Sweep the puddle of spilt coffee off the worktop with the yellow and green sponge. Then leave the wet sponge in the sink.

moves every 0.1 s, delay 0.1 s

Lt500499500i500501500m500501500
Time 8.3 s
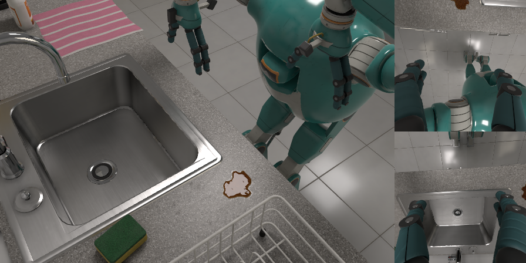C550 R498641443500600500556500417126t500425646i512574647m488574647e479597514 L568628402500600500445500583126t500575645i512426647m488426647e624599361

L494502496t500491500i500509500m500509500
L485506490499499501500t500488500i500512500m500512500e491504496
L475510483497498503500t500489500i500511500m500511500
L466513477497498504500t500492500i500511500m500511500
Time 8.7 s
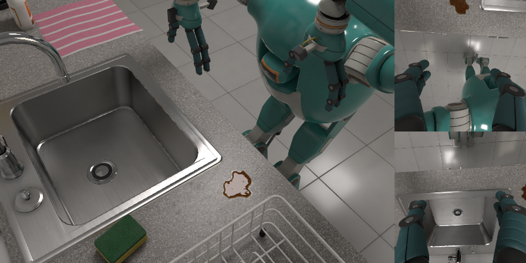C550 R498641443500600500556500417126t500425646i512574647m488574647e479597514 L564630399499600499444501583112t500565646i512436647m488436647e622599360

L461515474497498504500t500493500i500511500m500511500
L458516472496498504500t500494500i500510500m500510500
L458516472496498505500t500494500i500504500m500504500
L458516472496497505500t500494500i500503500m500503500e481502499
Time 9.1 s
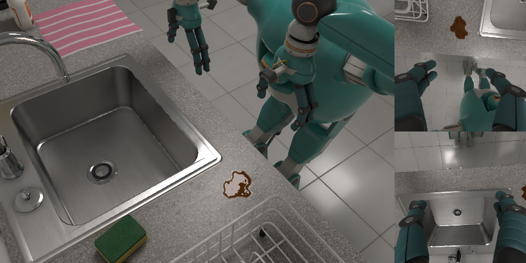C550 R498641443500600500556500417126t500425646i512574647m488574647e479597514 L546636388493600494441501581092t500557646i512448647m488448647e615601358

L458516472496497505500t500500501i500504500m500504500
L458515472495498505500t500488501i500514500m500514500
L458515472495498505500t500497499i500501500m500501500
L458516472496498505500t500489499i500506500m500506500
